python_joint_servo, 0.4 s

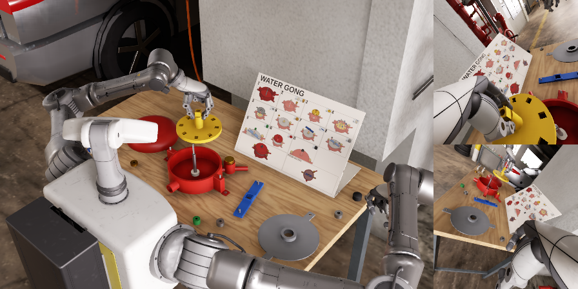R joints 47 78 -33 99 112 -73 -39, 614 -400 174, 0 1 -100, 39 92 0, 24, tips 15 23 122, 17 78 124, 7 47 80, -11 44 72. L joints 48 71 -29 119 81 -72 13, 622 288 214, 2 1 -100, -76 65 -1, 20, tips 15 -30 134, 26 -66 135, 6 -67 136, -11 -46 60. Torso joints 676. Base. Camera -431 -789 1273, 57 54 -62, 67 -74 -3
right.servo_j([0.821, 1.370, -0.570, 1.721, 1.953, -1.267, -0.688])
right.gripper.move(0.024)
right.move_thumb(0.015, 0.023, 0.122)
right.move_index(0.017, 0.078, 0.124)
right.move_middle(0.007, 0.047, 0.080)
right.move_ring(-0.011, 0.044, 0.072)
left.servo_j([0.835, 1.234, -0.509, 2.072, 1.412, -1.256, 0.233])
left.gripper.move(0.020)
left.move_thumb(0.015, -0.030, 0.134)
left.move_index(0.026, -0.066, 0.135)
left.move_middle(0.006, -0.067, 0.136)
left.move_ring(-0.011, -0.046, 0.060)
torso.move(0.676)
base.move(0.000, 0.000, 0.000)

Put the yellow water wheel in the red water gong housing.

right.servo_j([0.822, 1.368, -0.571, 1.720, 1.951, -1.267, -0.688])
right.move_thumb(0.014, 0.022, 0.122)
left.servo_j([0.783, 1.285, -0.457, 2.240, 1.512, -1.245, 0.207])
left.gripper.move(0.005)
left.move_thumb(0.016, -0.047, 0.129)
left.move_index(0.024, -0.058, 0.133)
left.move_middle(0.006, -0.058, 0.132)
left.move_ring(-0.011, -0.045, 0.061)
